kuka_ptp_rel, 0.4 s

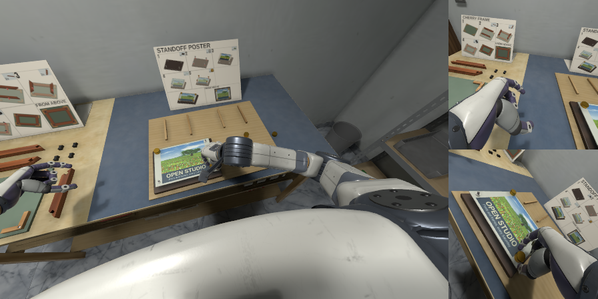R joints 34 33 -61 134 23 -89 47, 394 -45 70, 0 -1 -100, 88 47 0, 15, tips 7 25 125, 24 66 126, 7 45 69, -10 42 62, -21 41 56. L joints 29 111 -63 125 9 -5 136, 428 401 150, 28 -58 -77, -90 -44 0, 38, tips 11 -9 124, 21 -88 125, 5 -36 72, -9 -34 63, -20 -35 59. Torso joints 705. Base. Head -15 56. Camera 119 -18 584, 54 -14 -83, -26 -97 0

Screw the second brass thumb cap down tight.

R: GRIP(0.3)
R: SET_thumb({thumb_x 5.5, thumb_y 12.3, thumb_z -0.9})
R: SET_index({index_x -4.2, index_y -11.8, index_z -1.9})
L: GRIP(37.2)
